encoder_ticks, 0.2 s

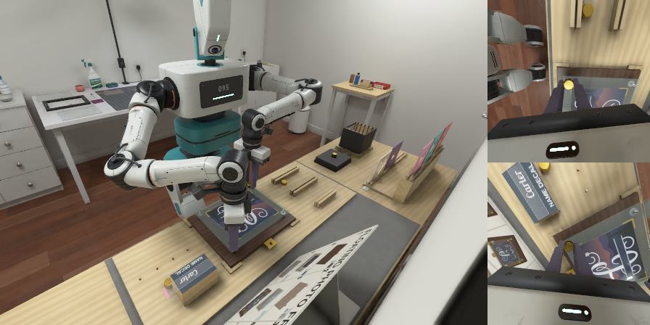R joints 62 40 -54 87 -112 104 165, 518 -264 69, 0 0 -100, -79 61 0, 24. L joints 91 7 -98 102 -90 82 -165, 352 -40 69, 0 0 -100, 99 16 0, 24. Torso joints 343. Base. Camera 864 -563 626, -61 58 -53, 68 74 3
2755,2504,1431,3038,769,3237,3925,24,3086,2126,936,3213,1020,2984,168,24,343,0,0,2048

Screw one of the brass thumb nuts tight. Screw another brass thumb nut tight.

2757,2505,1428,3038,771,3235,3898,35,3085,2126,935,3213,1018,2983,200,34,343,0,0,2048
